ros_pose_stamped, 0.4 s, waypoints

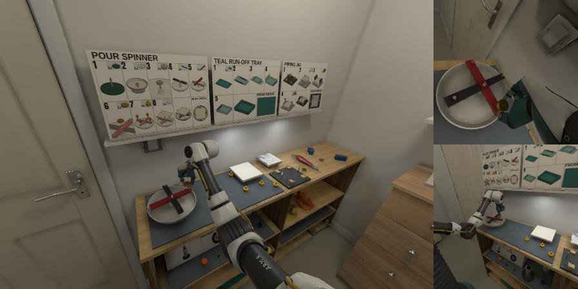R 625 -314 132, 0 0 -100, 90 45 0, 14, tips 15 27 124, 15 66 125, 6 45 63, -10 43 56, -22 42 51. Base. Head -38 24. Camera 85 -61 618, 71 -56 -44, -61 -79 2
pose: {position: {x: 0.6246, y: -0.3144, z: 0.1323}, orientation: {x: 0.527, y: 0.850, z: -0.002, w: 0.001}}
gripper: {position: 0.0136}
thumb: {thumb_x: 0.0149, thumb_y: 0.0272, thumb_z: 0.1241}
index: {index_x: 0.0148, index_y: 0.0663, index_z: 0.1255}
middle: {middle_x: 0.0064, middle_y: 0.0453, middle_z: 0.0626}
ring: {ring_x: -0.0099, ring_y: 0.0429, ring_z: 0.0561}
little: {little_x: -0.0219, little_y: 0.0421, little_z: 0.0508}
base: {forward: 0.0000, left: 0.0000, turn_left: 0.000}
head: {pan: -0.655, tilt: 0.419}

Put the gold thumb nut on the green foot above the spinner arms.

pose: {position: {x: 0.6329, y: -0.2516, z: 0.1328}, orientation: {x: 0.333, y: 0.943, z: -0.001, w: 0.001}}
gripper: {position: 0.0000}
thumb: {thumb_x: 0.0163, thumb_y: 0.0389, thumb_z: 0.1214}
index: {index_x: 0.0168, index_y: 0.0553, index_z: 0.1229}
middle: {middle_x: 0.0064, middle_y: 0.0455, middle_z: 0.0627}
ring: {ring_x: -0.0100, ring_y: 0.0432, ring_z: 0.0561}
little: {little_x: -0.0212, little_y: 0.0414, little_z: 0.0514}
